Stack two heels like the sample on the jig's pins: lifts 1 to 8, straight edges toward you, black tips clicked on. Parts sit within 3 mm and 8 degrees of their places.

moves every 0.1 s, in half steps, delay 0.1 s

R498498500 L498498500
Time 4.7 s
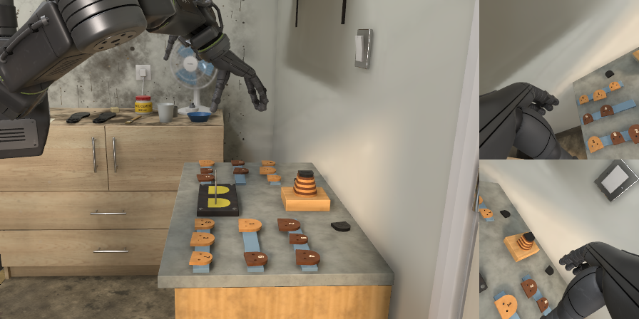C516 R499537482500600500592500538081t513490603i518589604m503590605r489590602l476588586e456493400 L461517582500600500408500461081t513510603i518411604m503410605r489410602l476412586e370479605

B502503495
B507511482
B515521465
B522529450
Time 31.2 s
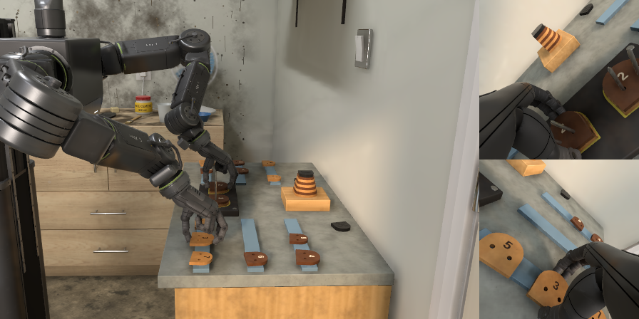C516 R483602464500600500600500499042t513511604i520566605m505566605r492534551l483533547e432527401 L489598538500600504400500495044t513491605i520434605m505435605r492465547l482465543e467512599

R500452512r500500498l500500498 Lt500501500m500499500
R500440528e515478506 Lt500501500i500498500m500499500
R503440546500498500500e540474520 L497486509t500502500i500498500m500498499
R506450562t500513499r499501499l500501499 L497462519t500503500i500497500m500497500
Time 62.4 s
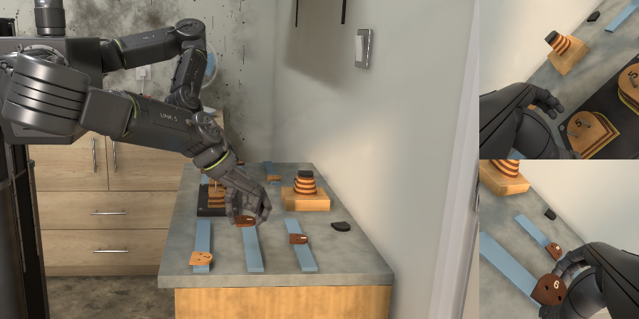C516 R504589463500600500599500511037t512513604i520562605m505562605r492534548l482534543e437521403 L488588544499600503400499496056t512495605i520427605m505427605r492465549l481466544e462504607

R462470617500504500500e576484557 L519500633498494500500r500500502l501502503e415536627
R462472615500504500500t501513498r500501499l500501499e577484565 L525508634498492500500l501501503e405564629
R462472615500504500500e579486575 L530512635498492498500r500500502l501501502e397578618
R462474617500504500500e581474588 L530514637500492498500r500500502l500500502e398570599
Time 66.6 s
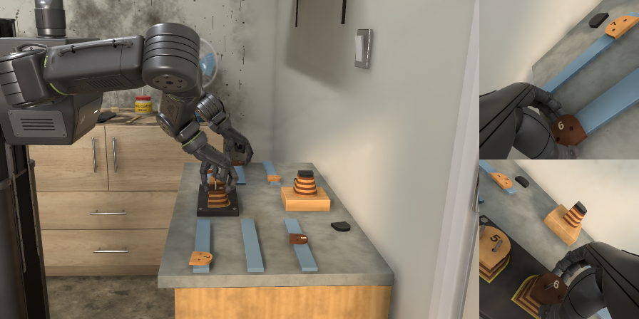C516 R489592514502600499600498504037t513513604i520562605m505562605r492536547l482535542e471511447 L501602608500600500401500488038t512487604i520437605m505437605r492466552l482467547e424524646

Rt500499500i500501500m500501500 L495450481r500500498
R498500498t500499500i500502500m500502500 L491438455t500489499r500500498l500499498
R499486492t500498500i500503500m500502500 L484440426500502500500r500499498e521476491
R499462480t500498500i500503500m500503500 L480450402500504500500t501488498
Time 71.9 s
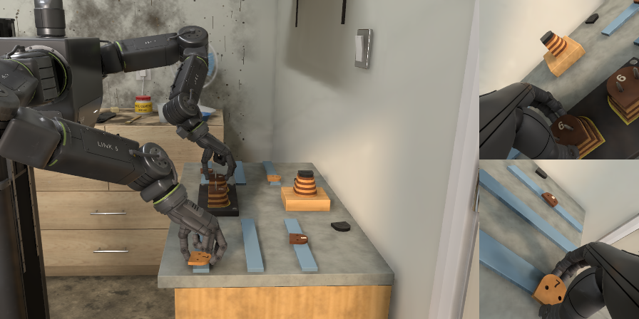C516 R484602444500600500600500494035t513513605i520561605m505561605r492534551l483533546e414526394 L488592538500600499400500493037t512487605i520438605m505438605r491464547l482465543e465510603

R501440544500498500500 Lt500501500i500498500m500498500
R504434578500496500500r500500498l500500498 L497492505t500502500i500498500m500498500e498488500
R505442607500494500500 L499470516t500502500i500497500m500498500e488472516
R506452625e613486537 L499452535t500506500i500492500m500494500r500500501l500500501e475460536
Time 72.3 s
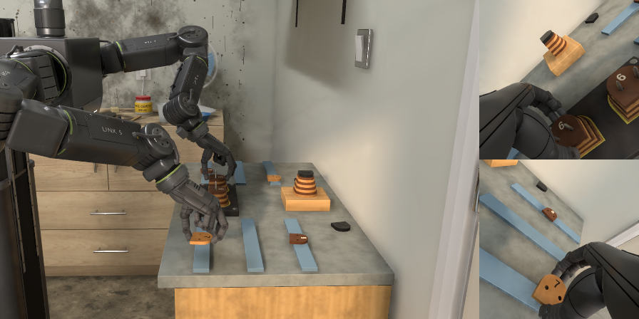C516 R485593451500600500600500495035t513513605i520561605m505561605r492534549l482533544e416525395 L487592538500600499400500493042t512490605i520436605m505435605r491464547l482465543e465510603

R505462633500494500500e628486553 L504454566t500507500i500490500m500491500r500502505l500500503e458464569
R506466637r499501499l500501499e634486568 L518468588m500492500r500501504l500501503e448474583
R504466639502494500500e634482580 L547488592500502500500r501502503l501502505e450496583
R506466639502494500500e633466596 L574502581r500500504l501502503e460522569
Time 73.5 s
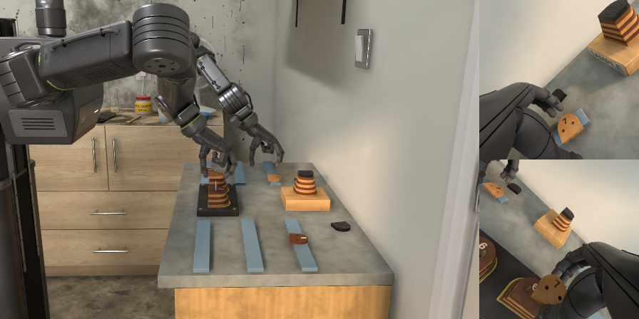C516 R488582512500600500600500504035t513513605i520561605m505561605r491535547l482535543e468504442 L522591567499600499400499498058t513496605i520425605m505425605r492466555l482467550e456513620

R497514509 L532520511
hold
hold
L500500500500500498500
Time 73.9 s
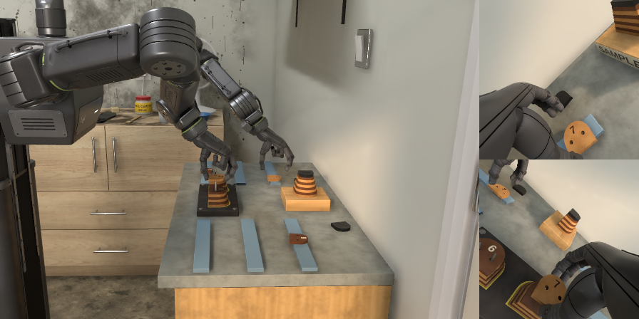C516 R488585514500600500600500505035t513513605i520561605m505561605r491535547l482535543e470505446 L528594569499600500400499499058t513496605i520425605m505425605r492466555l482467550e458515618

hold
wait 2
L497498496
R497500496
L497498494
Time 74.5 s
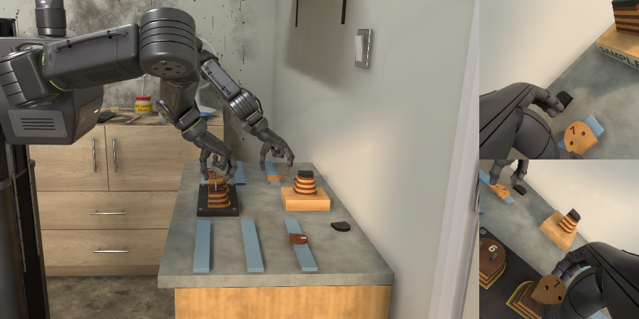C516 R488585514500600500600500505035t513513605i520561605m505561605r491535547l482535543e470505446 L528595569500600500400500499058t513496605i520425605m505425605r492466555l482467550e458516618

hold
hold
hold
R500502498498500500500 L496518501500498500500i500501500m500501501
R500504498498502500500 L496534503t500496500i500505500m500505501
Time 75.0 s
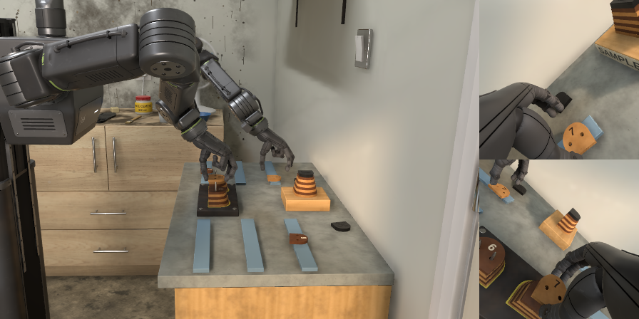C516 R488585514500600500600500505035t513513605i520561605m505561605r491535547l482535543e469505446 L528595569500600500400500499058t513496605i520425605m505425605r492466555l482467550e458516618

R500508498 L496542503m500505500
R500512498t500513498i500493499r500501500 L498536502t500496500i500505500m500505500
R500514498 L498524500t500496500i500505500m500505500
R498516498 Lt500496500i500505500m500505500
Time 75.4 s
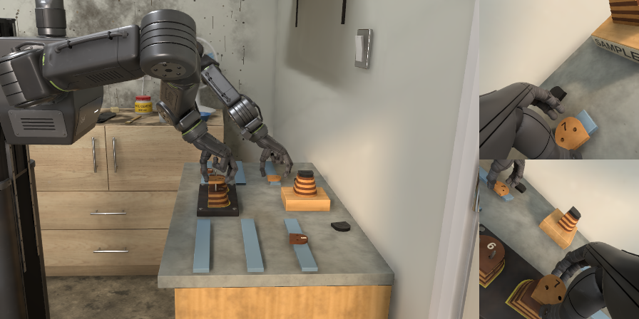C516 R489586514500600499600500504035t513513605i520561605m505561605r491536547l482535543e470506446 L528600569500600500400500498050t513493605i520430605m505430605r492466555l482467550e459519617

R498522500 Lt500496500i500505500m500505500
R498526500 Lt500496500i500505500m500505500
Lt500496500i500505500m500505500
R498510498 Lt500496500i500506500m500505500
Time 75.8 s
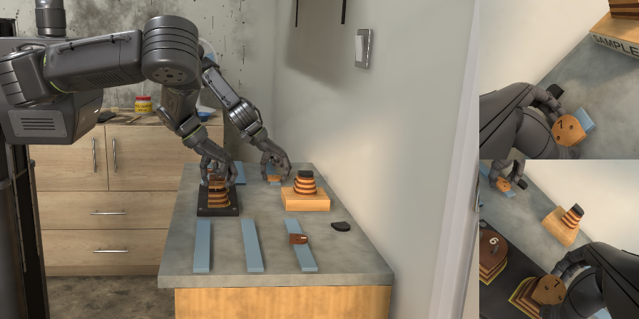C516 R489589514500600499600500504035t512513605i521561606m505561605r491536547l482535543e471508447 L528602569500600500400500498040t513488605i520436605m505436605r492466555l482467550e459521617

R498504498 Lt500499500i499501500m500501500
Lt500493499i499502499m500502499r500500499
Lt500488498i499504499m500504498r500500497l501500498
Lt501487498i500506499m500506498
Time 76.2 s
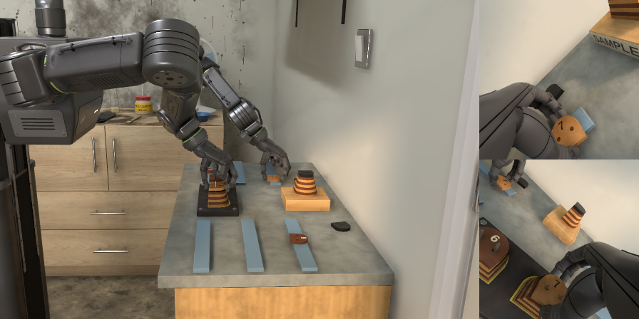C516 R489590514501600499600499504035t512513605i521560606m505561604r491536547l482535543e471509447 L528602569500600500400500498037t513488605i520439605m505439606r492466555l482467550e459521617

Ll501500498
Rt501513498m499495500 Lt501487498i499507499m500507498r500500498l500500498
Rt501507499i499497499m500497500 L498488500r500500498
R498504498t499500500i500499500m501500500 L496470499r500500498l500500498e498476500
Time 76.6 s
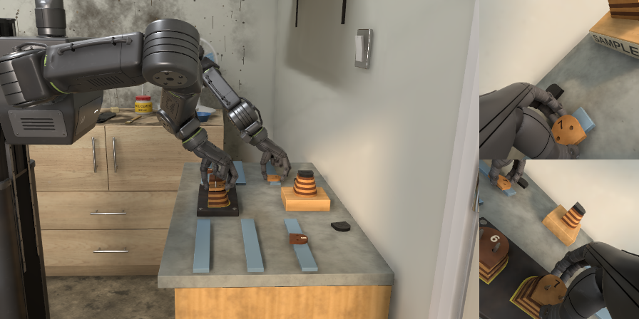C516 R489590514501600499600499504035t512513605i521560606m505561604r491536547l482535543e471509447 L528602569500600500400500498035t513486604i520439605m505439605r492466552l482467547e459521617

Rt500499500i500501500m500501500 L489452494
Rt500499500i500502500m500502500 L477440483500498500500r500500498l501499498
R497488492t500499500i500503500m500503501 L463440471
R497464482t500498500i500503500m500504501e486470478 L449450460
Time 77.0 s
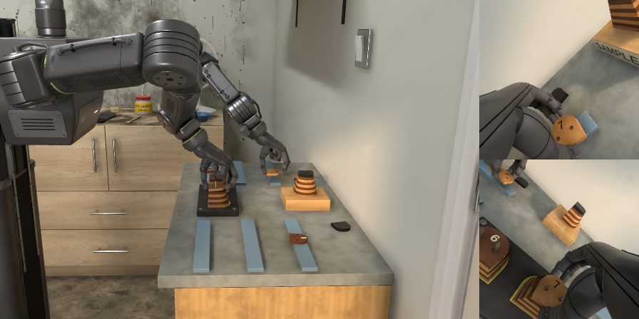C516 R489591514501600499600499504038t512511605i521561605m505561603r491536547l482535543e471510447 L527596568500600500400500498035t513486604i520439605m505439605r492466550l482467545e458516618

R503452457t500493500i500511500m500510501r500498502l500499502e474460450 L440458453r500499498l500499499
R510456425i500511500m500510501r500497503l501498503e459464419 L433464448500498500500
R527474403500502500500t501496500i499508500r500499505l500498504e450480405 L431466448
R548494397500506500500r500500504e452496413 L431470446
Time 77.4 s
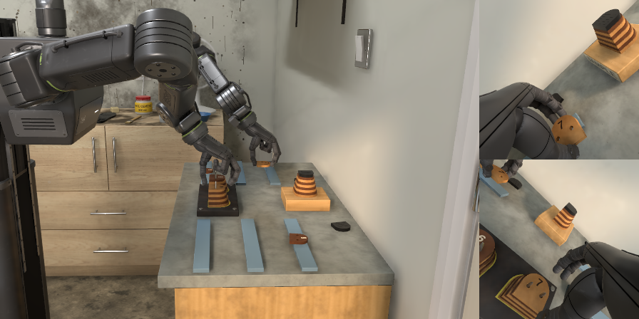C516 R489585508500600499600500504053t512505605i521571606m506570605r492534549l482534545e467505440 L518589562500600500400500497035t513486604i520439605m505439605r492465548l482465544e457512619

R572506405500508500500r500500502e457516420 L433470448
R585514413500510500500m500501500r500500502l501500501e465538433 L433472448500498502500
R594516418500512500500l501500501e473552446 L431474450
R597518420500512500500r500500502l501500501e482550462 L431476448
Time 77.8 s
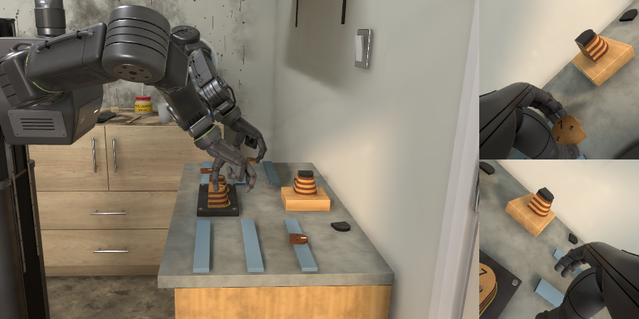C516 R499585493500600500600500501057t513504605i520574606m506573605r492534553l482533547e460506427 L507584553501600500400501496035t513486604i520439605m505439605r492465548l482465543e457509617

R597518422500512500500r500500502l500500501e488534476 L429480449
R599518421500512498500l500500502 L429486447e518484463
R597520424500512498500 L431498448e522474446
R597520424500512498500 L434510452500498502500e524476437
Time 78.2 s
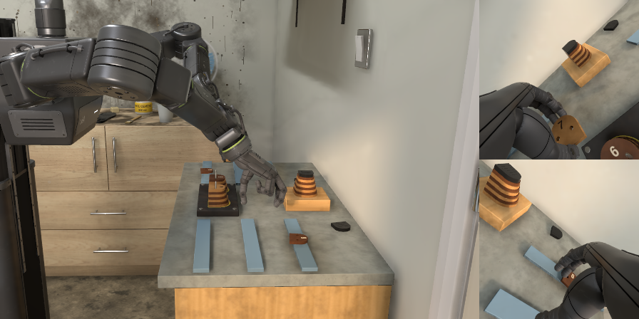C516 R515588480499600500600501494057t513504605i520574606m506574605r492534555l482533549e457512421 L496581545500600500400500496035t513486604i520439605m505439605r492465548l482465543e459506613

R585524434500512498500 L447520462e521478442
R567528449500512498500 L466524477e515486455
R543526467500510498500 L484520490e509492470
R522518484 Le504492487
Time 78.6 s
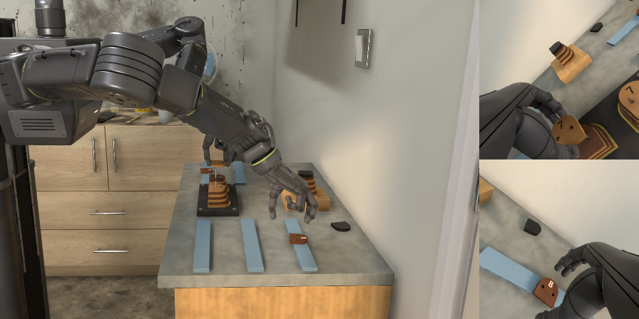C516 R530592469499600500599501487057t513504605i520574606m506574605r492534555l482533550e459515422 L488583538500600500400500495035t513486604i520439605m505439605r492465548l482465543e463503604

hold
L496502503
hold
hold
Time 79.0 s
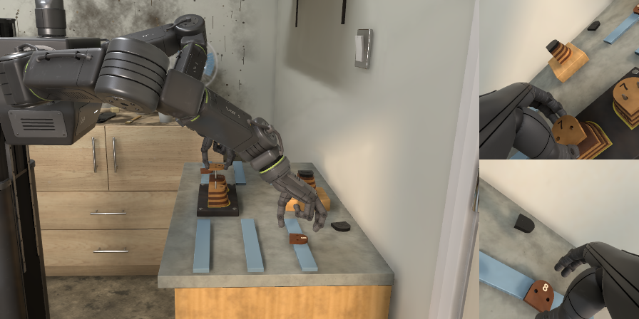C516 R532595466499600500599501485057t513504605i520574606m506574605r492534555l482533550e460516423 L487585538499600500400499495035t513486604i520439605m505439605r492465548l482465543e463502602

hold
R498498502
R499498504
L498500502
R499498504
hold
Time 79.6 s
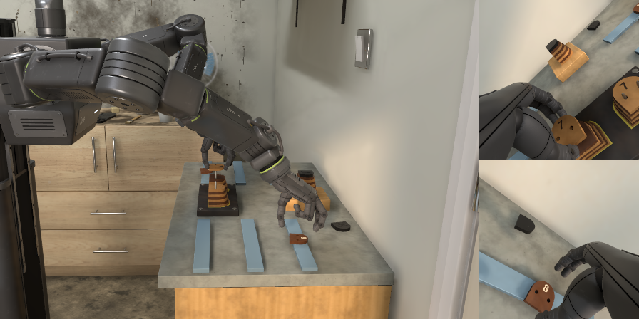C516 R533595467500600500599500485057t513504605i520574606m506574605r492534555l482533550e460516423 L487585538499600500400499495035t513486604i520439605m505439605r492465548l482465543e463502602

L498498502
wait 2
R498516500500496498500t500504500i500497500m500495500 L498500500498500498500
R498534498500492498500e502528500 L498502500
R497542496t500504500i500496500m500495500e502540498 L498508500
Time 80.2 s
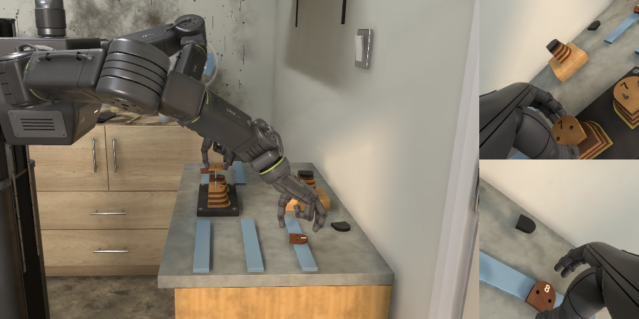C516 R533596467500600500599500486053t513506605i520573606m506571605r492534555l482533550e460517424 L487585538500600499400500495035t513486604i520439605m505439605r492465548l482465543e463502602

R498538498t500504500i500496500m500495500e502538500 L498510500
R498524498500498500500t500504500i500496500m500495500e502526500 L498514500
Rt500504500i500496500m500495500 L498516502
Rt499504500i500495500m500495500 L498522502
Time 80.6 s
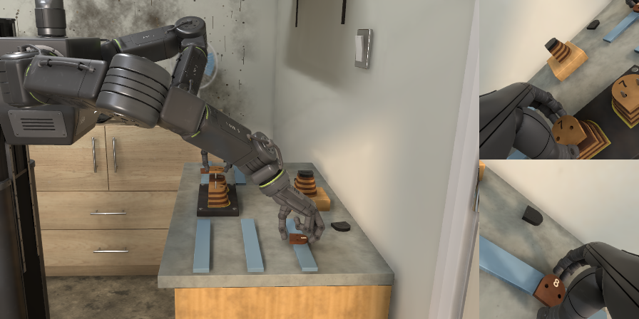C516 R533602466500600500599500488043t513511605i520568606m506565605r492534555l482533550e460522423 L487587538500600499400500495035t513486604i520439605m505439605r492465548l482465543e463503602

Rt499504500i500495500m500495500 L498526502
Rt500504500i500494500m500495500 L498520500
Rt500501500i500494500m500499500
Rt500499500i500494500
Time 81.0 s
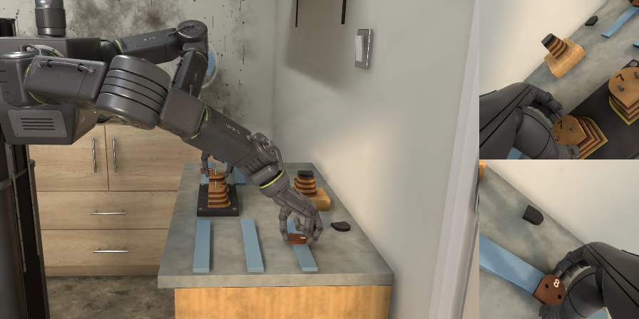C516 R533602466500600500599500489035t512514605i520562606m506561606r492534555l482533550e460523423 L487590538500600499400500495035t513486604i520439605m505439605r492465548l482465543e464506602

Rt500505499i500498499m500497499
Rt501511498i500497499m499494498r500500498l500500498
Rl501500498
Ri499495499r500500497l501500498
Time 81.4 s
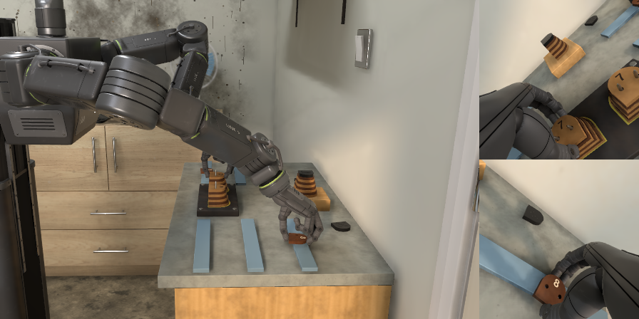C516 R533602466500600500599500489034t512515604i520561606m505561605r492534554l482533549e460523423 L487591538500600499400500495035t513486605i520439605m505439605r492465548l482465543e465506601

Rl501500498
Rm500494499r500500498
Rt501509499r500500498l500500498
R496500501r500500498l500500498
Rt501510499i499494499r500500498
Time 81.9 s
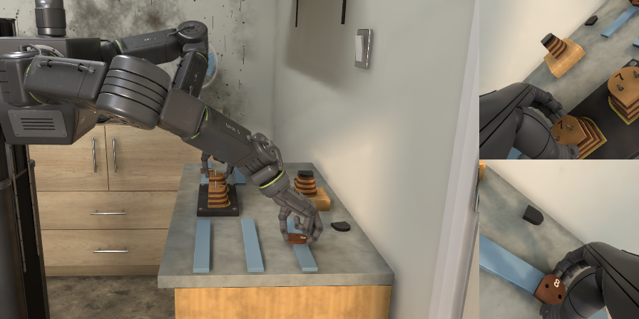C516 R533602467500600500599500489033t513515604i520561605m505560605r492534551l483533546e460523423 L487591538500600499400500495035t513486605i520439605m505439605r492465548l482465543e465506601

Rr500500498l500501498
Rt501511498m500493498r500500498
Rt501512498i499493499r500501498
Rl500501499
hold
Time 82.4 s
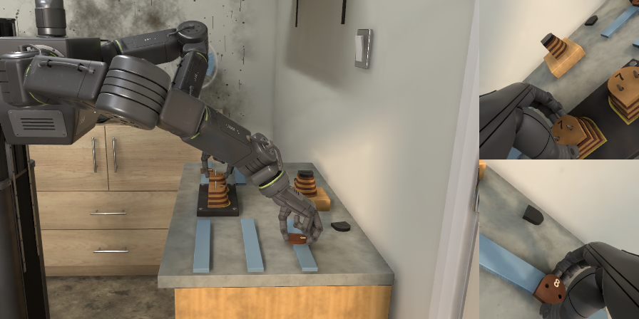C516 R533602466500600500599500489033t513515604i520561606m505560605r492534548l482534544e460523423 L487591538500600499400500495035t513486605i520439605m505439605r492465548l482465543e465506601

R496488501r500501499 Lt500494499i500503499m500503499
R496470501 L498502502t500501500i500501500m500501500
R484450513500498500500 Li500499500m500499500
R467436534500496500500 L498500502t500501500i500498500m500498500
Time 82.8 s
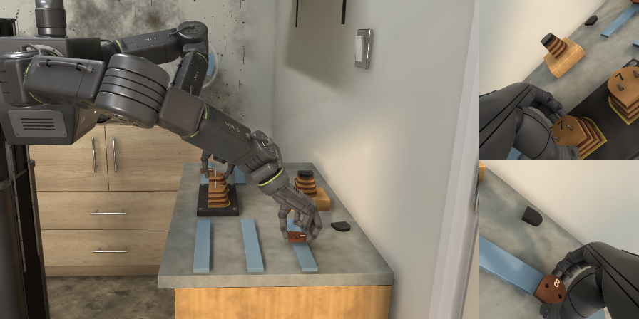C516 R532600466500600500599500489032t513515604i520561606m505560605r492535547l482535543e459522423 L487591538500600499400500495037t513488604i520439605m505439605r492465548l482465543e465506601

R444436557500494500500 L497484507t500501500i500497500m500497500
R429444576500492500500e498472500 L497462519t500502500i500497500m500497500
R419454586500492500500e506474511 L494450541t500507500i500491500m500491500r500500502l500501501
R413460591500492500500e511478517 L493458568t500507500i500490500m500490500r500501503l501502503
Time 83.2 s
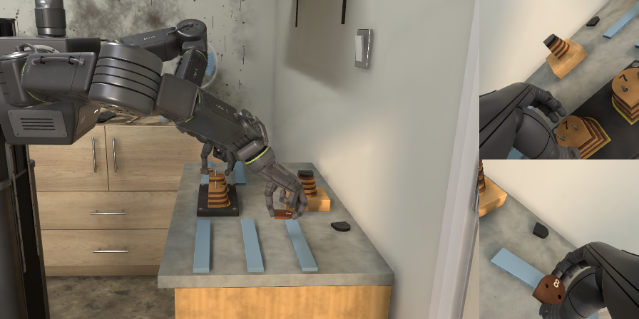C516 R524590475501600500600500492033t513515604i520561606m505560605r492535547l482535543e458518421 L487588539500600499400500495042t513490605i520435605m505435605r492465548l482465543e464505603

R412464593498492500500e516476524 L490476589t500505500l500501504
R412466593498492500500t499512498r499501500 L485492598500498500500r500500505
R412468593500492500500 L480506600r500500504l500501502
R412468593500492502500 L475514599500496500500r500500503l500501502e431532600
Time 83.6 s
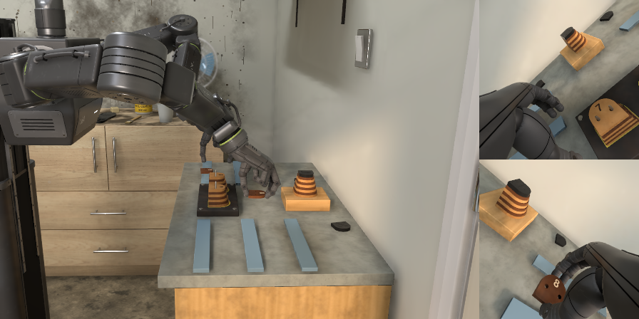C516 R510585490501600499600499496033t512515604i520561606m505560605r492536547l482535543e460514424 L486584553500600499400500494057t512496605i520426605m505426605r492466553l482467547e456502616

R410472593500492502500e534470561 L471520600r500500502e422548597
R408478596500490502500e538446583 L469524598502496500500t500499500l500500501e411564601
R415492589500490500500e535442592 L469526598502496500500l500500501e400574597
R425508575500492500500e531448594 L469528598502496500500e386578587
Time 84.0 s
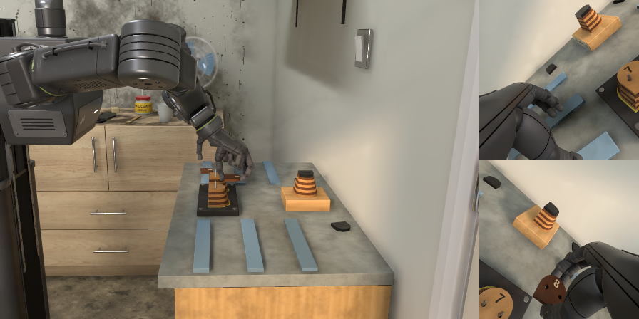C516 R496581505501600500600499501033t512515604i519560606m505560605r491536547l482535543e465509433 L482587569500600499400500493057t512496605i520426605m505426605r492466555l482468549e444508632

R444520554500494500500e522466577 L472532590502494500500e394570572
R466524530e516488550 L477536571e415560548
R486520512e509498529 L483532547502496500500e444542529
Re504502514
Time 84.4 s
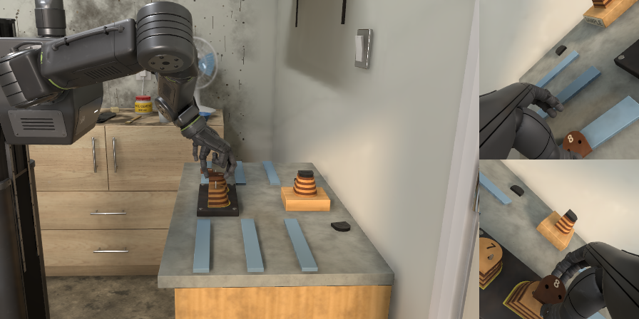C516 R488583514501600500600499504033t512515604i519560606m505560605r491536547l482535543e469503446 L478592583500600499400500490057t513495605i520426605m505426605r492466555l482468550e427520645

hold
R498500498 L498502502
hold
hold
Rt502513498
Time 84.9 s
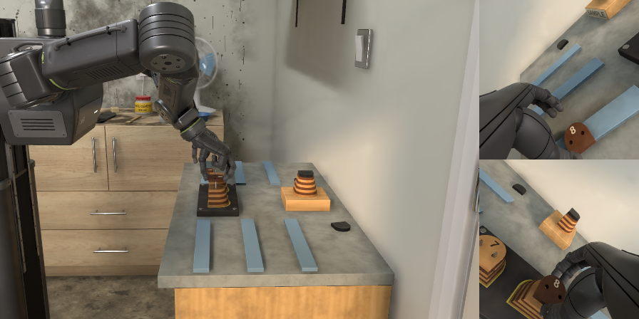C516 R488585514501600500600499504033t512515604i519560606m505560605r491536547l482535543e469503447 L477594585500600500401500490057t513495605i520426605m505426605r492466555l482468550e423523646

hold
R499500496
L499498496
R499500496
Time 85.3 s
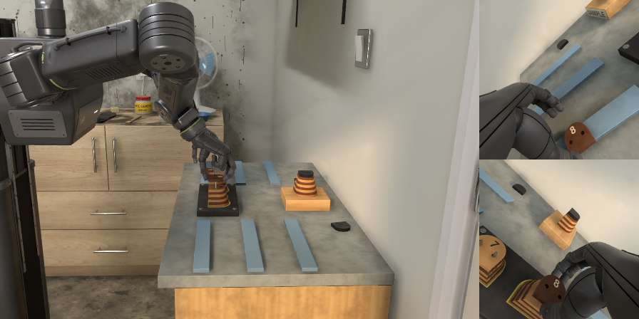C516 R488585514501600500600499504033t513515604i519560606m505560605r491536547l482535543e469503447 L477594585500600500401500489057t513495605i520426605m505426605r492466555l482468550e423523646

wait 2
L498498498
hold
L498502498t500497500i500502500m500503500
R500502498500498500500t500513498 L498518498t500495500i500505500m500505500
R500504498e502502498 L496536501m500505500e508526497
